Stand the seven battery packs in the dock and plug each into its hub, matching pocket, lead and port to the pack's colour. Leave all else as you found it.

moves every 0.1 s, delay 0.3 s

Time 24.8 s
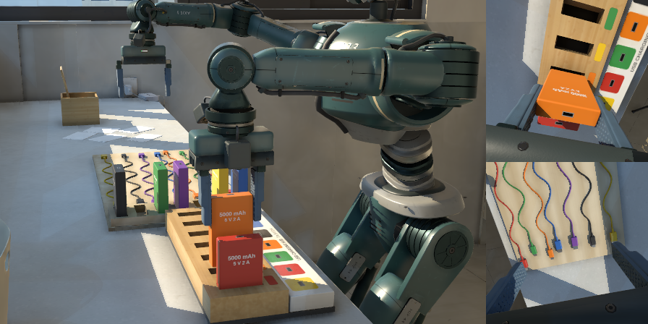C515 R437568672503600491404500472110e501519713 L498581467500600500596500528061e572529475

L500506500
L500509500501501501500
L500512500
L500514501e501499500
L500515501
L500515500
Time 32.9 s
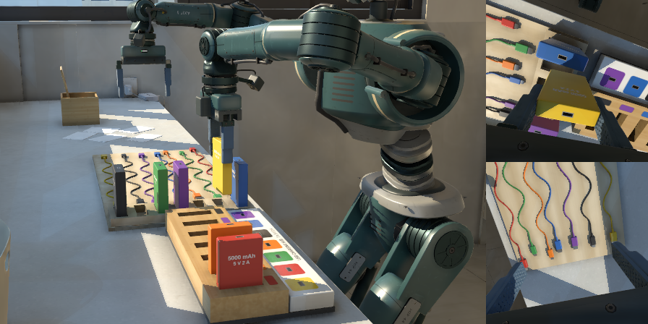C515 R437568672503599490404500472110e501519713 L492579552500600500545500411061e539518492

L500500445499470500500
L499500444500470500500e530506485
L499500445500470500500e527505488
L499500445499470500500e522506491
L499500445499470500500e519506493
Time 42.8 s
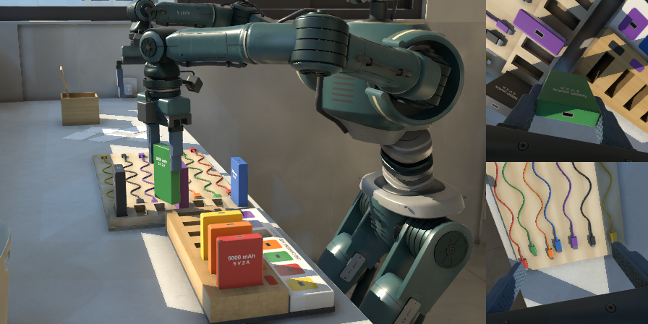C515 R437568672503600490404500472110e501519713 L467579534500600500567500426061e532521497

L523499460500470500500
L522500460499470500500e530501483
L522500460499470500500e530501485
L522500461500471499500e528503487
L520501466500474499500
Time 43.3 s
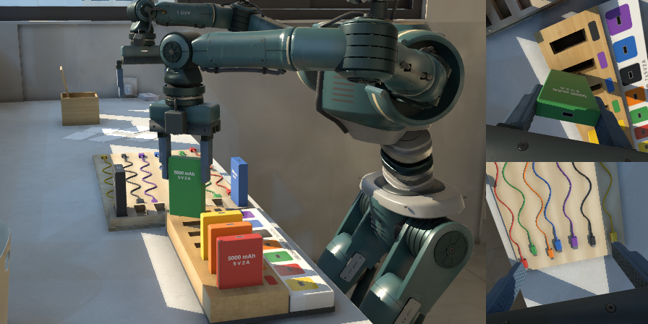C515 R437568672503599490404500472110e501519713 L480579511500600500598500478061e551522483

L516503473500479500500
L509503483499487500500
L504502492500494500500
L501501498
L500500500500500500500
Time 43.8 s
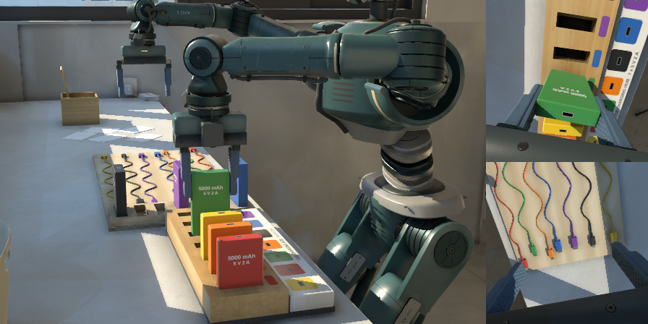C515 R437568672503600491404500472110e501519713 L490580494500600500598500522061e562524478

hold
hold
L500501500
L500503500500500501500
L500506500
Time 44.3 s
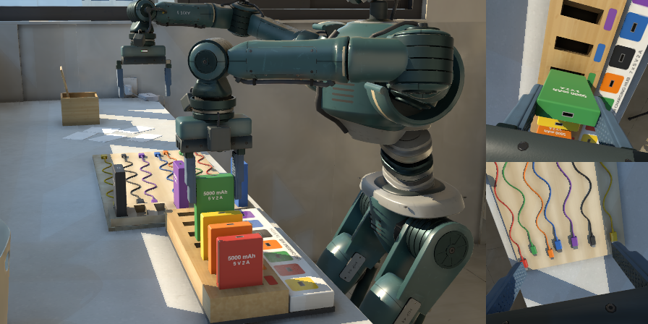C515 R437568672503600491404500472110e501519713 L491581492500600500596500527061e564525478

L500509500
L500513500
L500515500
L500514500
L500515500
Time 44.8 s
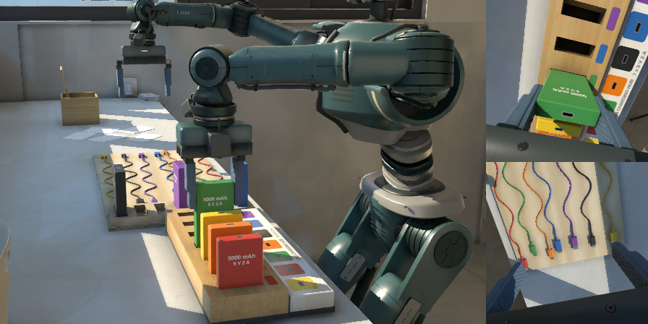C515 R437568672503600491404500472110e501518713 L491585492499600500596501527061e564526477

L500513500
L500510500
hold
hold
L500517500
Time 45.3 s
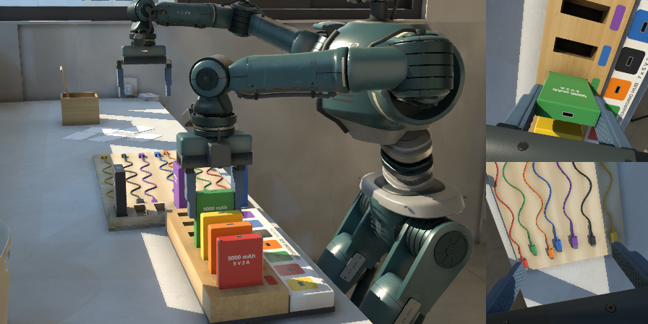C515 R437568672503600490404500472110e501519713 L491587492499600500596501527061e564527477

L500526500
L500527500
L500522500
L500518500
L501517500
L501510500
